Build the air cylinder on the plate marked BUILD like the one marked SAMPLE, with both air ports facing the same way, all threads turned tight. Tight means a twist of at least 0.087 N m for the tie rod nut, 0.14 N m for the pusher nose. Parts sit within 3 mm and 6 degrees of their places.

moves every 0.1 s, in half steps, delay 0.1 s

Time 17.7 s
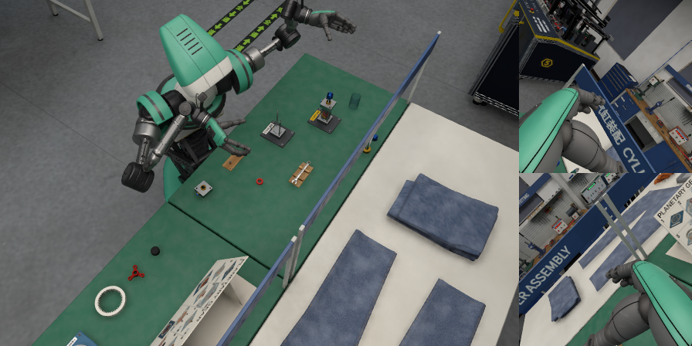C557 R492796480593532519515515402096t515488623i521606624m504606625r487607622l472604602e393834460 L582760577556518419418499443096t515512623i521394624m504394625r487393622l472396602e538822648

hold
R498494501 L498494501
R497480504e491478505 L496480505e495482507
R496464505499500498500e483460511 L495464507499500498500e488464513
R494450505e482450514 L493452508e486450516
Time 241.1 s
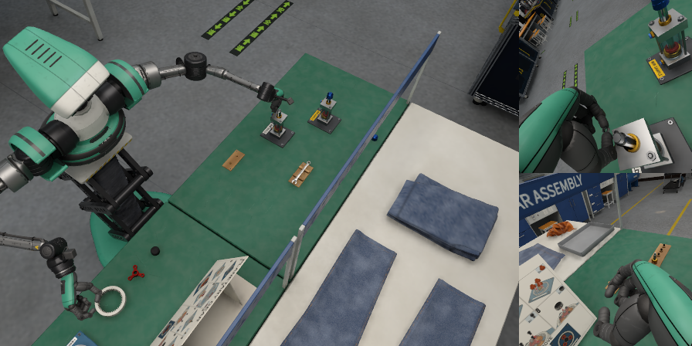C557 R383827338572567482475500403006t517532606i518562608m507543574r491540566l478539559e273798394 L524860570500600500460500408000t518466607i519445608m506456567r490459560l479460555e437812587

L447584520
L447592520
L452582520
L455572518
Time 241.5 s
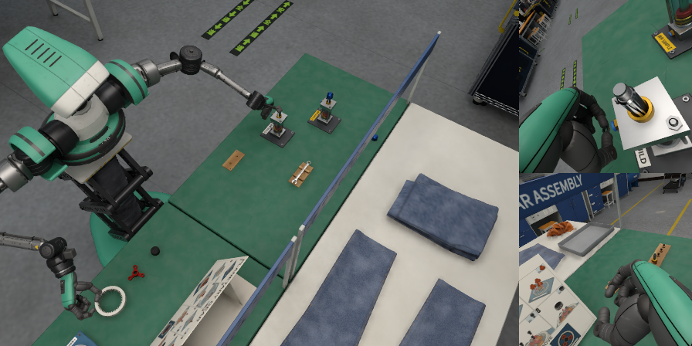C557 R383827338572567481475500403006t517532606i518562608m507543574r491540566l478539559e273798394 L515876574501600500460500408000t518466607i519445608m506456567r490459560l479460555e432811593

L464556514
L474540511
L486522507
hold
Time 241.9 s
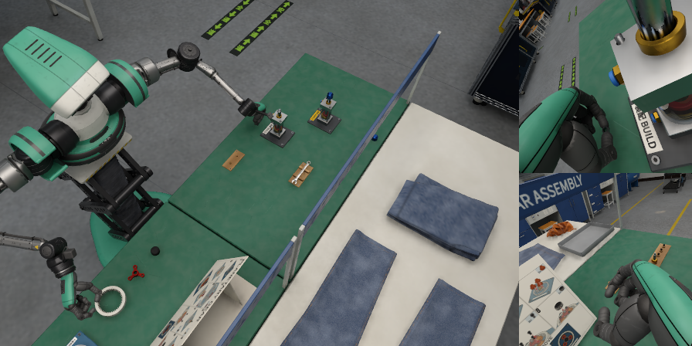C557 R383826338572567481475500403006t517532606i518562608m507543574r491540566l478539559e273798394 L506890577501600500460500408000t518466607i519445608m506456567r490459560l479460555e429810597

hold
hold
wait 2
L499498498
hold
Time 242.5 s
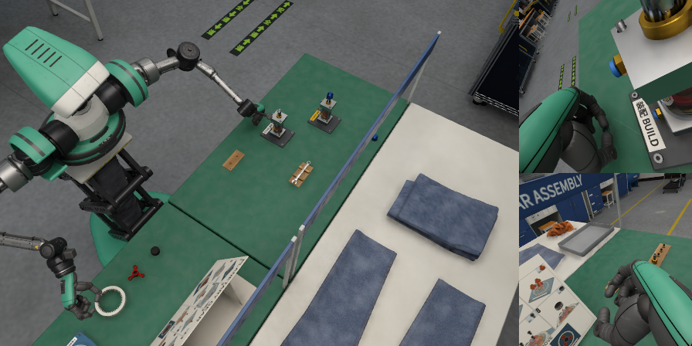C557 R383827338572567481475500403006t517532606i518562608m507543574r491540566l478539559e273798394 L506890577500600500460500408000t518466607i519445608m506456567r490459560l479460555e429810597

hold
hold
L501504502
L501508502501500502500
L501512502
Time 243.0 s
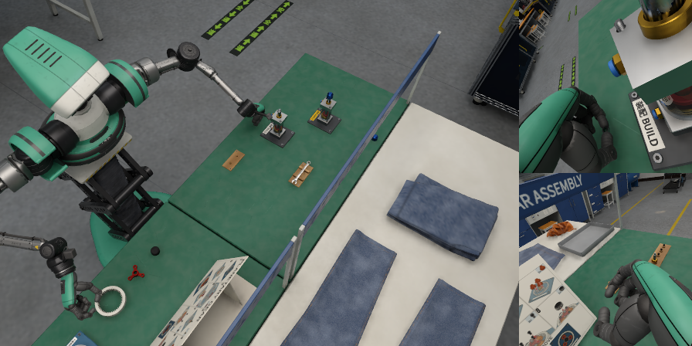C557 R383827338572567481475500403006t517532606i518562608m507543574r491540566l478539559e273798394 L506891577500600500460500408000t518466607i519445608m506456567r490459560l479460555e429811596

L501510502
L500510500
L500510500
L500512500
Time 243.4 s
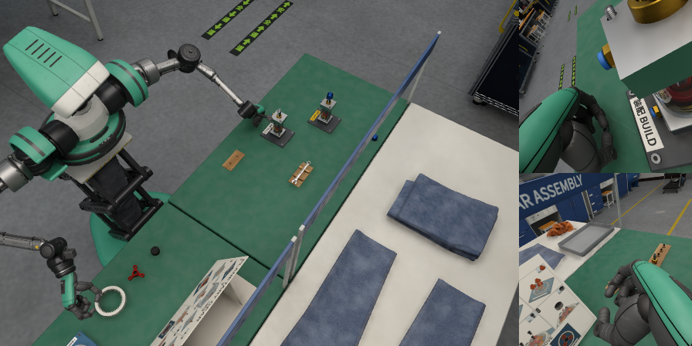C557 R383827338572567481475500403006t517532606i518562608m507543574r491540566l478539559e273798394 L506893577500600500460500408000t518466607i519445608m506456567r490459560l479460555e429812596

L500510500
hold
L500500500
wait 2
L500502500
hold
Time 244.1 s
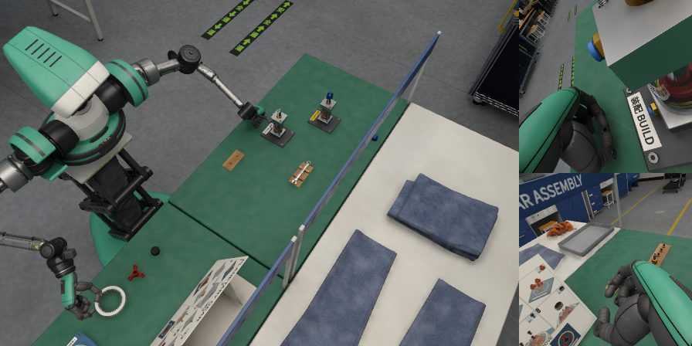C557 R383827338572567481475500403006t517532606i518562608m507543574r491540566l478539559e273798394 L506895577500600500460500408000t518466607i519445608m506456567r490459560l479460555e429813595

L500502500
hold
hold
L500502500
